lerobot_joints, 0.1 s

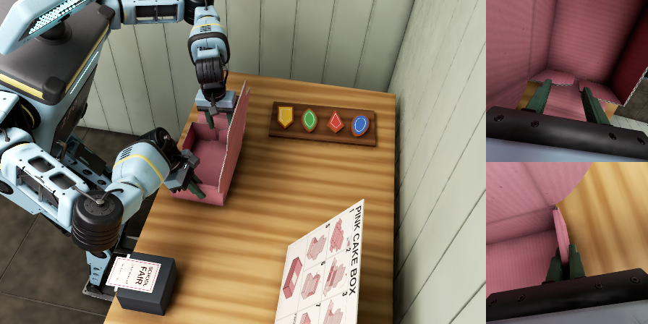R joints 111 31 -108 123 42 -80 102, 479 -106 47, 54 -1 -84, -2 -100 0, 9. L joints 107 35 -88 109 75 -87 -16, 482 128 82, 12 -1 -99, -99 1 -12, 52. Torso joints 411. Base. Camera 759 -856 1118, -13 63 -77, 98 20 -1
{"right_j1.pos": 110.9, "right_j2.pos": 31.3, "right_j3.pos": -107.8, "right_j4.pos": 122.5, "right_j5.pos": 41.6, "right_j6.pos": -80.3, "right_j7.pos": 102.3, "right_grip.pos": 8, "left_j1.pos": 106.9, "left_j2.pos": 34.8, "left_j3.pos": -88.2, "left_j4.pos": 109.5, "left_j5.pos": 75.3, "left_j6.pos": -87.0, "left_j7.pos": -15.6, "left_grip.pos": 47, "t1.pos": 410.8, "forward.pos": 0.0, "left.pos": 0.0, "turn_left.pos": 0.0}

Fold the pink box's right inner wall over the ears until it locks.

{"right_j1.pos": 110.1, "right_j2.pos": 30.3, "right_j3.pos": -108.3, "right_j4.pos": 120.7, "right_j5.pos": 41.8, "right_j6.pos": -80.6, "right_j7.pos": 101.8, "right_grip.pos": 5, "left_j1.pos": 105.9, "left_j2.pos": 34.5, "left_j3.pos": -89.1, "left_j4.pos": 108.1, "left_j5.pos": 75.4, "left_j6.pos": -86.5, "left_j7.pos": -16.4, "left_grip.pos": 50, "t1.pos": 410.0, "forward.pos": 0.1, "left.pos": 0.1, "turn_left.pos": 0.0}
